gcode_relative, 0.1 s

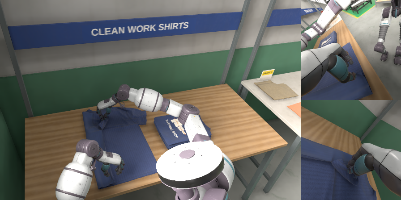R 877 -388 72, 9 5 -100, 85 52 10, 0, tips 20 51 154, 31 65 156, 5 62 155. L 554 -55 87, 0 0 -100, 62 78 0, 35, tips 22 -30 153, 30 -86 155, 6 -85 155. Base. Camera 49 607 1262, 34 -70 -62, -87 -49 8

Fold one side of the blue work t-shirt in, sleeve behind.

T1 G91 G1 X-3.3 Y-2.6 Z1.9 A0.0 B-0.1 C1.0 S0.0
T2 G91 G1 X0.0 Y0.0 Z0.0 A0.0 B0.0 C0.0 S35.1
